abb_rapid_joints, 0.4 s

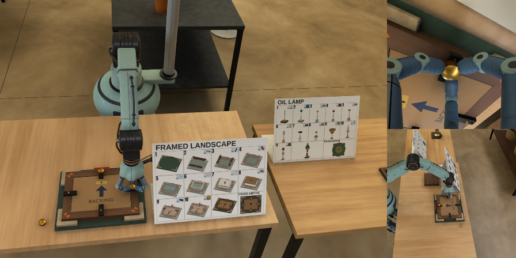R joints 1 40 79 0 53 5, 574 -6 44, 0 0 -100, 100 -9 0, 19, tips 0 -18 132, 16 8 132, -15 8 132. Torso joints 266. Base. Camera 1537 -32 1221, -72 18 -67, 17 98 8
MoveAbsJ [0.6,39.8,78.8,0.3,53.1,4.6], vmax, fine, tool0;
g_MoveTo 19.0;
Set_thumb [0.0,-17.8,131.7];
Set_index [15.6,8.2,131.7];
Set_middle [-14.9,8.4,131.7];
Set_torso [266.3];
Set_base [0.0,0.0,0.0];

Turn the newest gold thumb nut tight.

MoveAbsJ [0.6,39.8,78.7,0.2,53.1,34.1], vmax, fine, tool0;
g_MoveTo 21.8;
Set_thumb [0.0,-20.0,131.8];
Set_index [17.6,8.9,131.9];
Set_middle [-16.6,9.9,131.8];
Set_base [-0.1,0.1,0.0];
